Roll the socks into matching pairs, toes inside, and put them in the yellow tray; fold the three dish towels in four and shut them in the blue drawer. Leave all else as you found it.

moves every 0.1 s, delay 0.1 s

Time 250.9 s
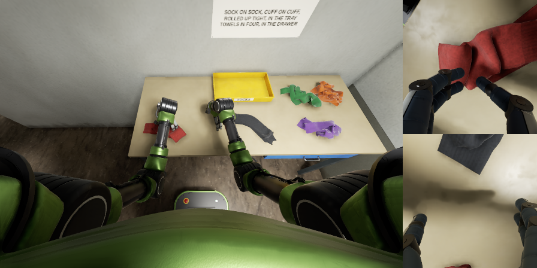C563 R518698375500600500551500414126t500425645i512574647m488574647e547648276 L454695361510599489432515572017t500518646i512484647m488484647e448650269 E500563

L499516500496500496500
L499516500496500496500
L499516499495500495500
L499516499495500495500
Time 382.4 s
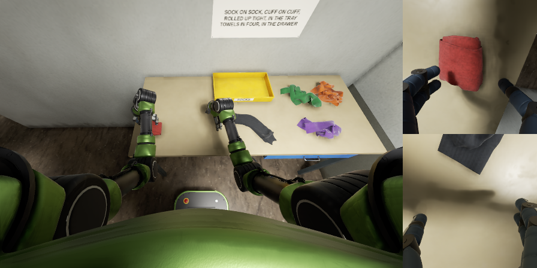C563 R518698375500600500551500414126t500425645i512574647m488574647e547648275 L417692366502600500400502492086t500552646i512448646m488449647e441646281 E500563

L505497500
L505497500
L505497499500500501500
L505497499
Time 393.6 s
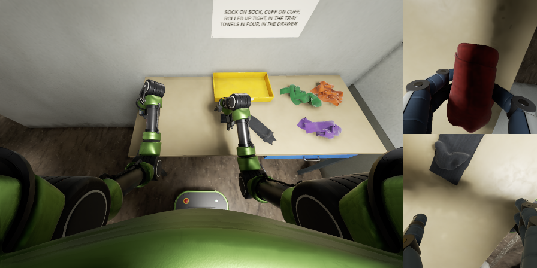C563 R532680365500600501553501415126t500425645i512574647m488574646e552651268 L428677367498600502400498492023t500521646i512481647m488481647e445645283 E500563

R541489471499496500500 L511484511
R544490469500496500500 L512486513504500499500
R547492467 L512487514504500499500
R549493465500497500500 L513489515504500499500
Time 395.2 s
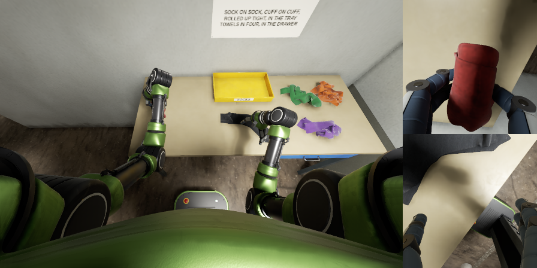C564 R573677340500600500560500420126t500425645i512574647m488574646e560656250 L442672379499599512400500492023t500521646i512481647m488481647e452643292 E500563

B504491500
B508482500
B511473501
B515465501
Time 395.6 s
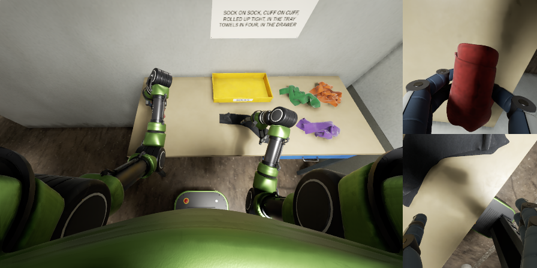C564 R574676341501600500560500420126t500425645i512574647m488574646e563656251 L444672380500599512400500492023t500521646i512481647m488481647e455643293 E500563

B518458501
B521451500
B523445501
B526441501
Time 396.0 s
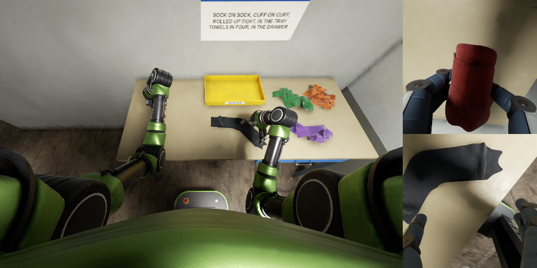C563 R576678341500600500560500420126t500425645i512574647m488574646e565657251 L446673380499599512400500492023t500521646i512481647m488481647e457644292 E500563

B527437501
B528434501
B529433501
B529433501
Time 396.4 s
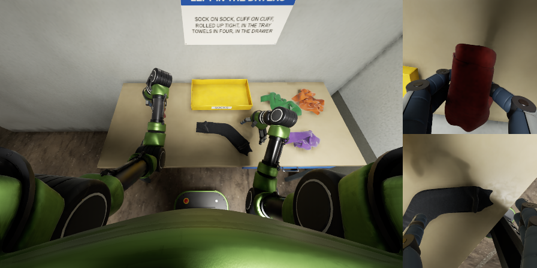C563 R573675345500600500561500421126t500425645i512574647m488574646e562655256 L442670383499599512400500491023t500521646i512481647m488481647e454642296 E500563

B528433501
R499499499 B528434502
B527438502
B525442501
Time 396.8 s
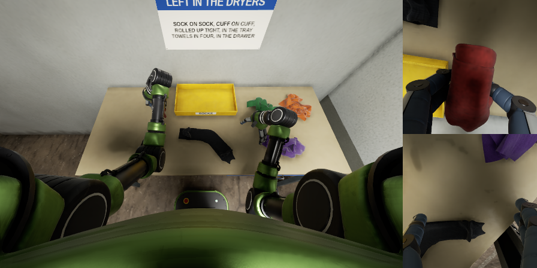C563 R571676343500600500561500420126t500425645i512574647m488574646e559655253 L440671382499599512400500492023t500521646i512481647m488481647e451642295 E500563

B522447500
B520453501
B517461501
B514468501
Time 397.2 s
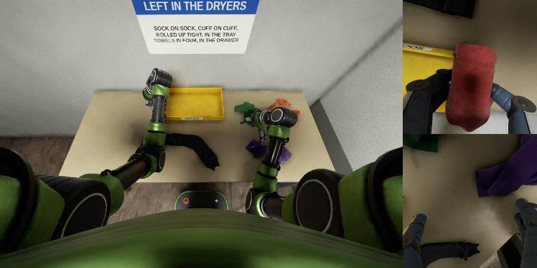C563 R573675342500600500561500421126t500425645i512574647m488574646e561654252 L442670380499599512400500491023t500521646i512481647m488481647e453641293 E500563

B510476500
B507484500
hold
hold
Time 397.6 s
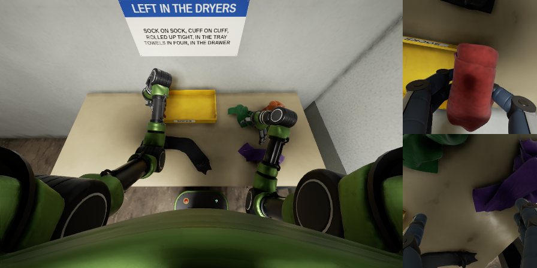C563 R569676340500600500561500420126t500425645i512574647m488574646e556656250 L438671378499599512400500492023t500521646i512481647m488481647e448643291 E500563

hold
hold
hold
hold
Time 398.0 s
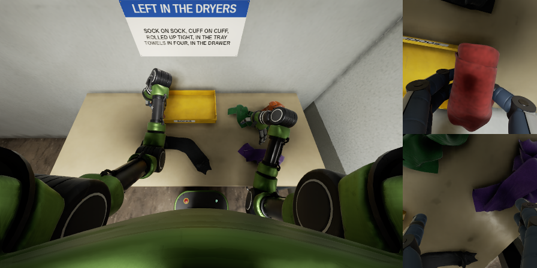C563 R569676340500600500561500420126t500425645i512574647m488574646e557656250 L438671378499599512400500492023t500521646i512481647m488481647e449643291 E500563

hold
hold
hold
hold
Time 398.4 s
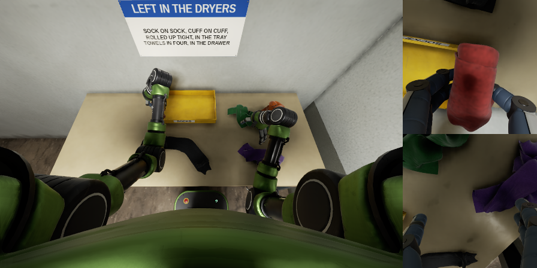C563 R569676340500600500561500420126t500425645i512574647m488574646e557656250 L438671379499599512400500492023t500521646i512481647m488481647e449643291 E500563

hold
hold
hold
L499499506
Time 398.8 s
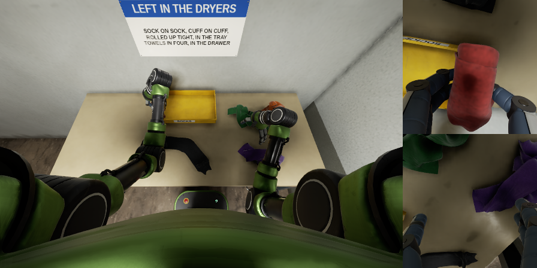C563 R569676340500600500561500420126t500425645i512574647m488574646e557656250 L438671379499599512400500492023t500521646i512481647m488481647e449643292 E500563

L498500514500501500500
L497501525
L497503533499502500500
L497505537499502500500
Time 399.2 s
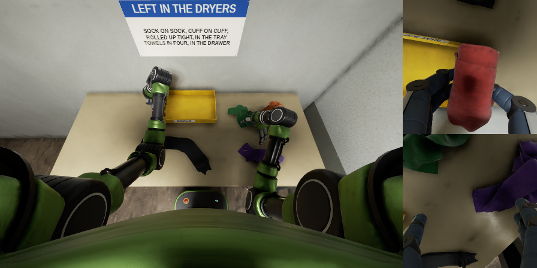C563 R569676340500600500561500420126t500425645i512574647m488574646e557656250 L438671382499599512400500492023t500521646i512481647m488481647e449641294 E500563

L497507538499503500500
L497510533
L497512527500503500500
L498516519
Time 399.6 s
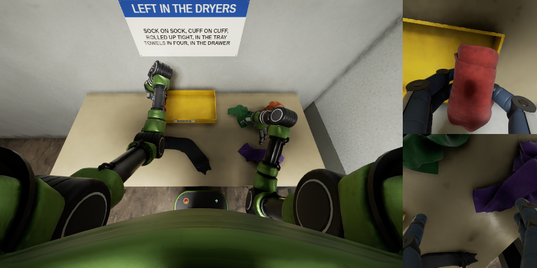C563 R569676340500600500561500420126t500425645i512574647m488574646e557656250 L437674394499599510400500495023t500521646i512481647m488481647e449634304 E500563

L499520513
L500527508500501500500
L500532506
L500533504
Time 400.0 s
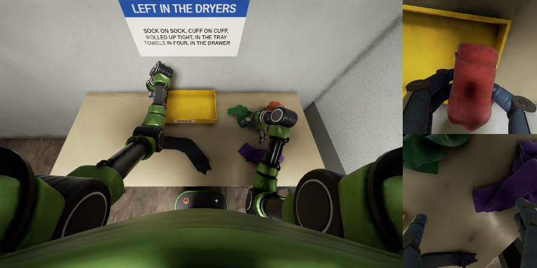C563 R569676340500600500561500420126t500425645i512574647m488574646e557656250 L437680399499600510400500497023t500521646i512481647m488481647e449631308 E500563

L500531502
L503526500
L507521499
L511516499
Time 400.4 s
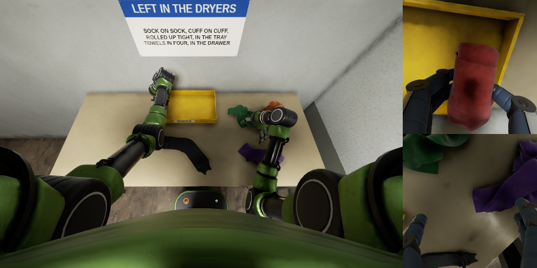C563 R569676340500600500561500420126t500425645i512574647m488574646e557656250 L437690400499600510400500497023t500521646i512481647m488481647e449629309 E500563

L514513499
L516512499
L517511499501500499500
L517510499501500498500
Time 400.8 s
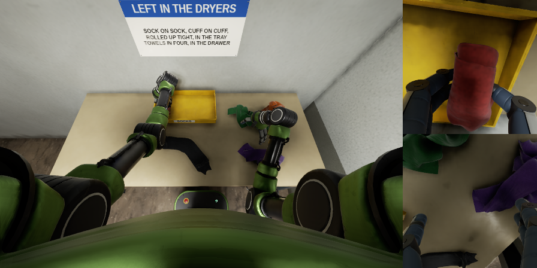C563 R569676340500600500561500420126t500425645i512574647m488574646e557656250 L441695401499600510400500497023t500521646i512481647m488481647e451629310 E500563

L517510499
L517510499500500497500
L518510499
L517509498500501497500
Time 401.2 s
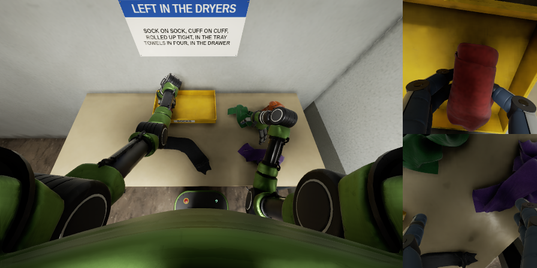C563 R569676340500600500561500420126t500425645i512574647m488574646e557656250 L447699401502599510400502497023t500521646i512481647m488481647e453627311 E500563

L517509498500501497500
L515509498500501494500
L514509499500501491500
L512508499501501488500
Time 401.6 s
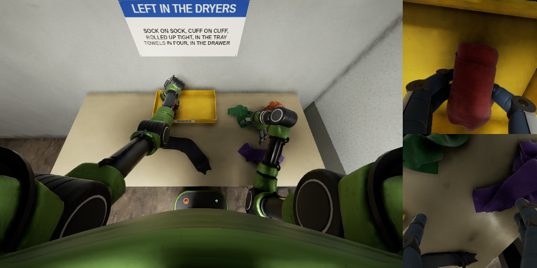C563 R569676340500600500561500420126t500425645i512574647m488574646e557656250 L451701400505599510400505498023t500521646i512481647m488481647e454627311 E500563

L510507499501501487500
L504506499501501485500
L500504499501502483500
L495502499501502484500
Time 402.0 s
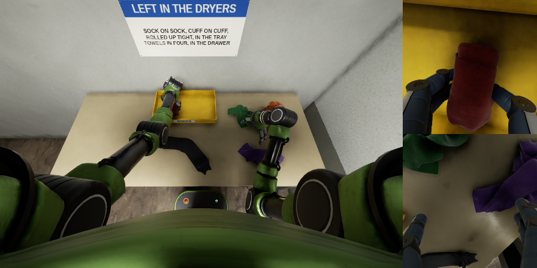C563 R569676340500600500561500420126t500425645i512574647m488574646e557656250 L455704401518598511402518499023t500521646i512481647m488481647e453627311 E500563

L494501499501501487500
L495500499500501491500
hold
hold
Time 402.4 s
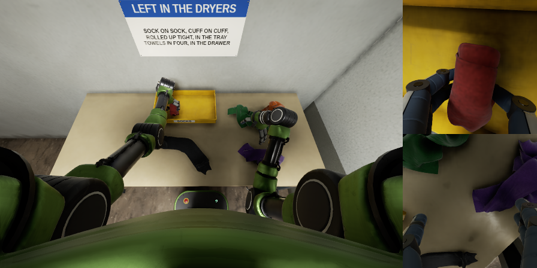C563 R569676340500600500561500420126t500425645i512574647m488574646e557656250 L454705401532594511405532501023t500521646i512481647m488481647e448629310 E500563

hold
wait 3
L498499498
hold
hold
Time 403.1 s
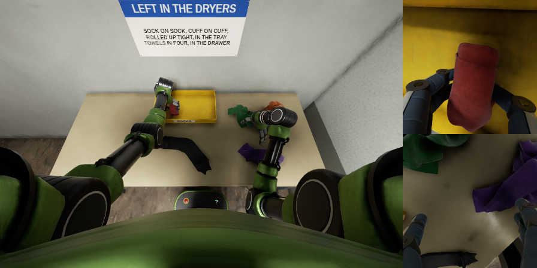C563 R569676340500600500561500420126t500425645i512574647m488574646e557656250 L454705401534593510406534501023t500521646i512481647m488481647e448629310 E500563

L499499498
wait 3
Lt500500499i500500499m500499500
Lt500508501i500491501m500491501
Lt500521501i500479501m500478501
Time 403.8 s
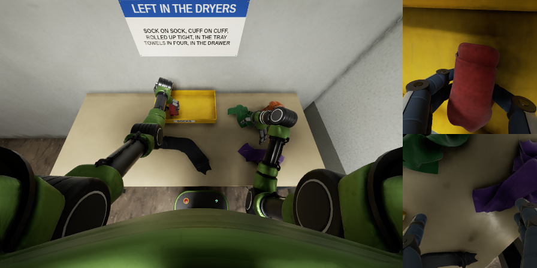C563 R569676340500600500561500420126t500425645i512574647m488574646e557656250 L454705400534593510406534501024t500521645i512480647m488480647e447629310 E500563

Lt500526500i500474500m500474500
Lt500521499i500479499m500479499
hold
hold
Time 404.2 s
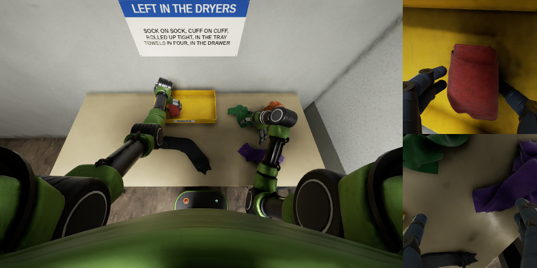C563 R569676340500600500561500420126t500425645i512574647m488574646e557656250 L454705400534593510406534501073t500546646i512456647m488456647e447629310 E500563

hold
Lt500502500
hold
Lt500502500
hold
hold
Lt500502500
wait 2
L499499499t500503500
hold
L499498499t500503499
L499498499
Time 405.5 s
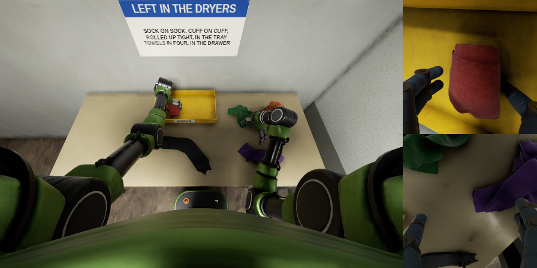C563 R569676340500600500561500420126t500425645i512574647m488574646e557656250 L454705400534594510406534501080t500550646i512453647m488453647e447629310 E500563

hold
L499497499t500499500
Lt500498501
L500497498
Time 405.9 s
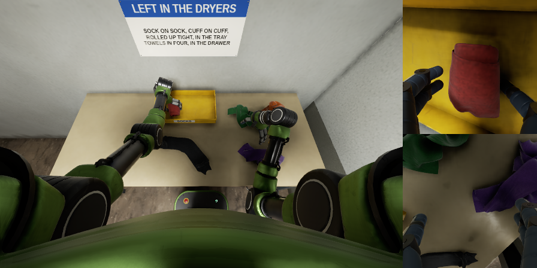C563 R569676340500600500561500420126t500425645i512574647m488574646e557656250 L453704400534593510406534501081t500551645i512453647m488453647e447629310 E500563

hold
L500497499t500499500
hold
hold
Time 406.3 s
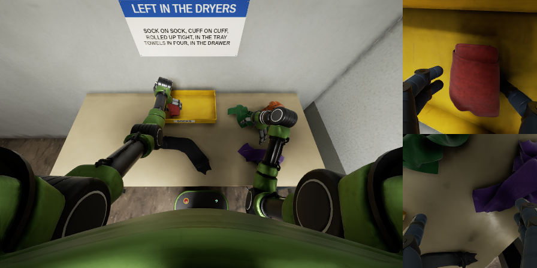C563 R569676340500600500561500420126t500425645i512574647m488574646e557656250 L453704400534593510406534501080t500549646i512453647m488453647e447629309 E500563

hold
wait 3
L498494498
L496489498
L495481498
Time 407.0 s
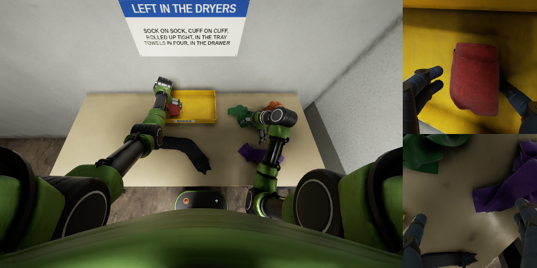C563 R569676340500600500561500420126t500425645i512574647m488574646e557656250 L453703400534593510406534501079t500549646i512453647m488453647e447629309 E500563

L495475498
L496469499
L497465499
L498463499
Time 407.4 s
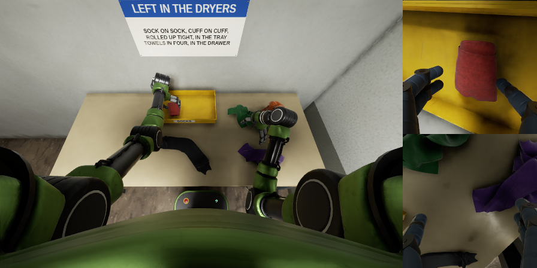C563 R569676340500600500561500420126t500425645i512574647m488574646e557656250 L452696400534593510406534501079t500549646i512453647m488453647e447631308 E500563

L499462498
L500463496
L501464493
L502466488
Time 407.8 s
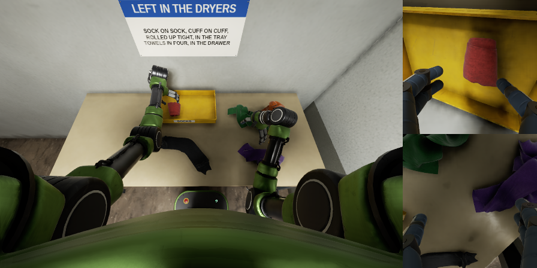C563 R569676340500600500561500420126t500425645i512574647m488574646e557656250 L451683400534593510406534501079t500549646i512453647m488453647e446631307 E500563

L503467483
L504469479
L505471478
L504476480
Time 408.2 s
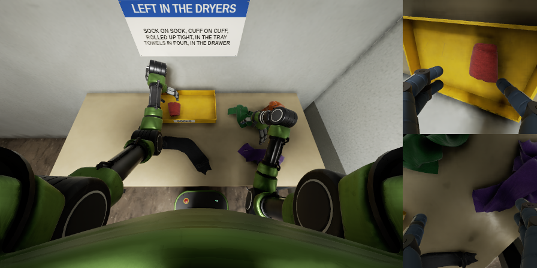C563 R569676340500600500561500420126t500425645i512574647m488574646e557656250 L452674395534593511406534501079t500549646i512453647m488453647e447633305 E500563

L504482483
L502488488
hold
hold
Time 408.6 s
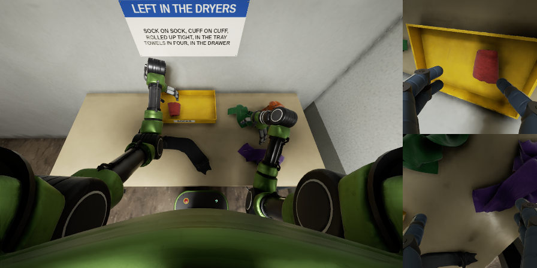C563 R569676340500600500561500420126t500425645i512574647m488574646e557656250 L453669391534593510406534501079t500549646i512453647m488453647e447636302 E500563

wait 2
B499500500
B492498500
B480494500
B465490500
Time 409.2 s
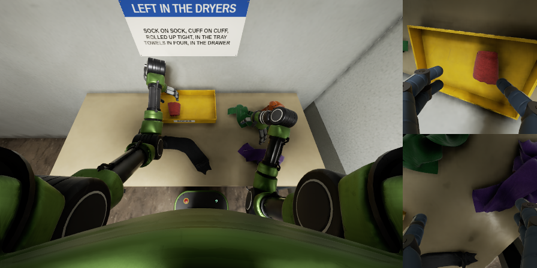C563 R569676340500600500561500420126t500425645i512574647m488574646e557656249 L454669390534593510406534501079t500549646i512453647m488453647e447636301 E500563

B452486499
B443483499
B440482499
B441482500
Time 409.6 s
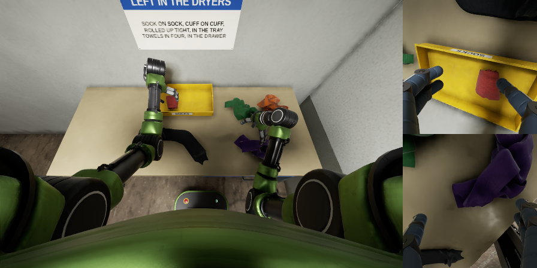C563 R572672338500600500561500421126t500425645i512574647m488574646e561652248 L456665388534593510406534500079t500549646i512453647m488453647e451632298 E500563

B447484500
B456487500
B469491499
B484495499
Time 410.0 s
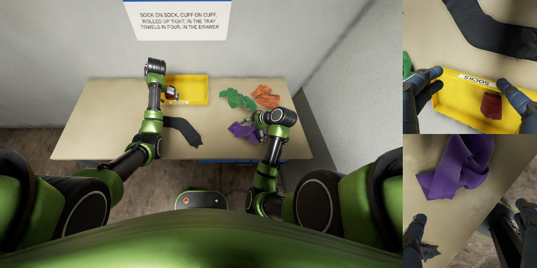C563 R569674342500600500561500421126t500425645i512574647m488574646e557653253 L454666392534593511406534501079t500549646i512453647m488453647e447634305 E500563

hold
hold
hold
hold
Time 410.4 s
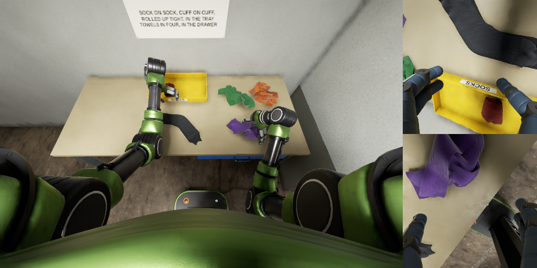C563 R569677342500600500560500420126t500425645i512574647m488574646e556656253 L454669394534593510406534502079t500549646i512453647m488453647e447636305 E500563

hold
hold
hold
hold
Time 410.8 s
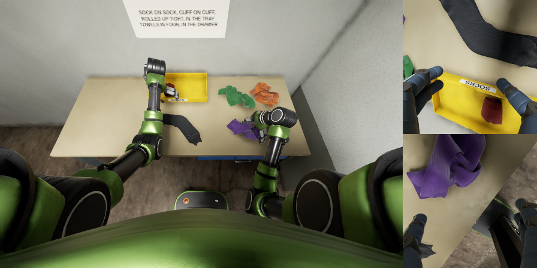C563 R568676342500600500561500421126t500425645i512574647m488574646e556656253 L452669392534593511406534500079t500549646i512453647m488453647e446637303 E500563

hold
hold
hold
hold
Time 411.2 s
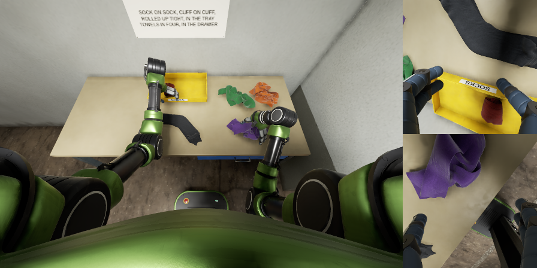C563 R568677343500600500561500421126t500425645i512574647m488574646e556656253 L452669393534593510406534500079t500549646i512453647m488453647e446636304 E500563

L505503495500503501500t500495500i500505500m500505500
L511508492501506502500t500488500i500512500m500512500
L519515488501511503500t500488500
L525520483501515505500t500488500i500512500m500512500
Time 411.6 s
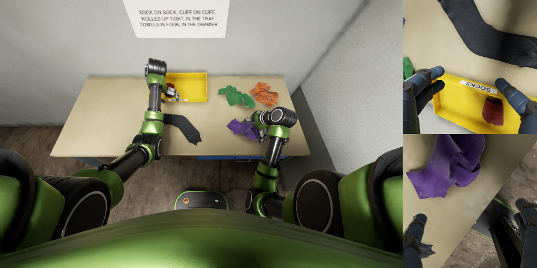C563 R568677343500600500561500421126t500425645i512574647m488574646e556656253 L454671392533594510406533504066t500542646i512459647m488459647e448638302 E500563

L530524478501518506500t500497500i500503500m500503500
L532526475502521506500t500489498i500509499m500509499
L532527472502522506500t500498500i500502500m500502500
L531526471502522507500t500489498i500508499m500508499
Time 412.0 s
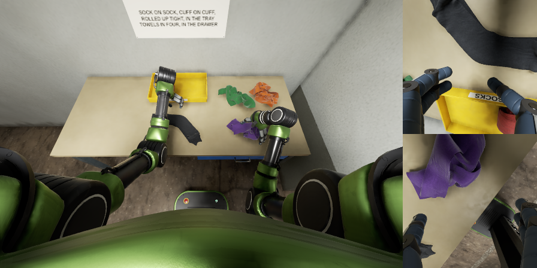C563 R568677343500600500561500421126t500425645i512574647m488574646e556656253 L462677386530595505406528519051t500534645i512466647m488466647e451641297 E500563

L530525470502522507500t500501501i500500501m500500501
L528524470501522507500i500499500m500499500
L526524469501522507500i500498500m500498500
L524523469501522507500
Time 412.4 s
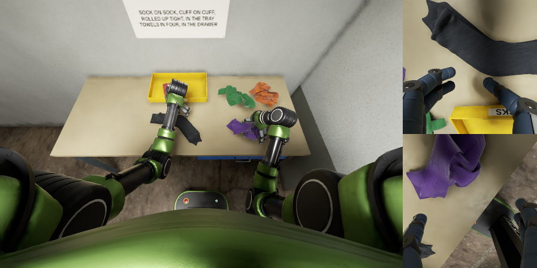C563 R568677343500600500561500421126t500425645i512574647m488574646e556656253 L471685378523597501411521542042t500530645i512470647m488470647e454646288 E500563

L523522468502522508500t500501500
L521520468502522508500
L520519468502522508500
L517518468502522507500
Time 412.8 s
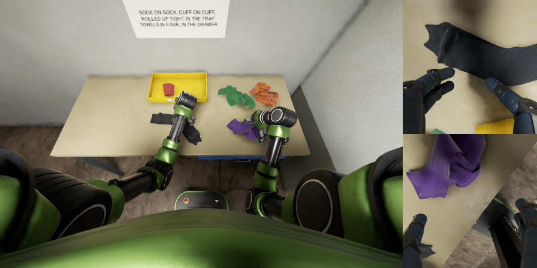C563 R568677343500600500561500421126t500425645i512574647m488574646e556656253 L478692368515599498422513562045t500532646i512469646m488469646e455650278 E500563

L516517470502521507500
L513515471502519507500
L511512475502516506500
L508509480501513504500
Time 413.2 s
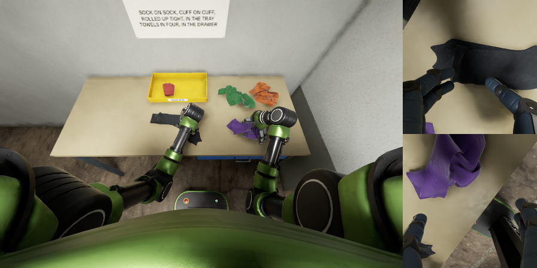C563 R568677343500600500561500421126t500425645i512574647m488574646e556656254 L483698359506600497438506578045t500532646i512469646m488469646e455653269 E500563

L505505487
L502502493500505501500
hold
hold
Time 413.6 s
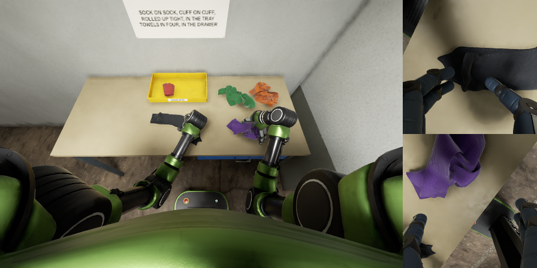C563 R568677343500600500561500421126t500425645i512574647m488574646e556656254 L485700354502600498447503584045t500532646i512469646m488469646e453654265 E500563

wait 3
L500499499
L501500500
hold
hold
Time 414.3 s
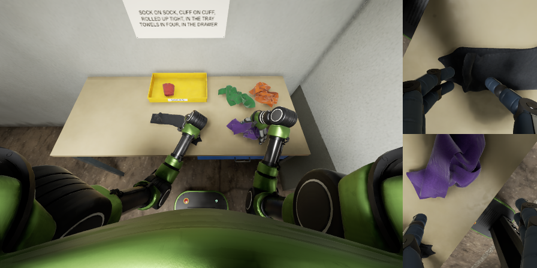C563 R568677343500600500561500421126t500425645i512574647m488574646e556656254 L485700354502600498447503585045t500532646i512469646m488469646e453654265 E500563

hold
L499499499
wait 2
L499502499
L500505499
L499509499
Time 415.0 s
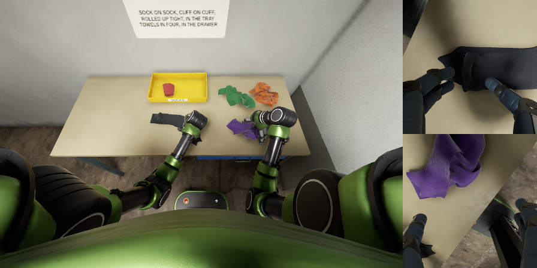C563 R568677343500600500561500421126t500425645i512574647m488574646e556656254 L486700354502600498447503585045t500532646i512469646m488469646e454654265 E500563

L499511499499500500500
L499514500
L499515501499499499500
L498515502
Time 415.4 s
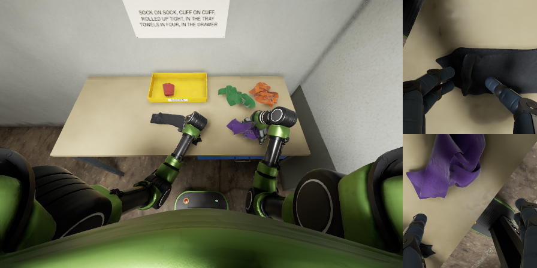C563 R568677343500600500561500421126t500425645i512574647m488574646e556656254 L485704354502600497447504585045t500532646i512469646m488469646e454654265 E500563

L497514503
L497511503500500500500
L497509503
hold
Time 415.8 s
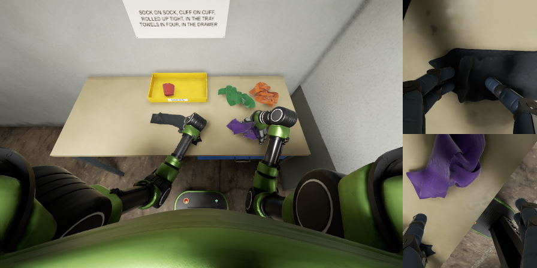C563 R568677343500600500561500421126t500425645i512574647m488574646e556656254 L485708355502600496447504585045t500532646i512469646m488469646e454654265 E500563

hold
L499501500
Lt500501500
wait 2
L500500499t500511500i500492500m500492500
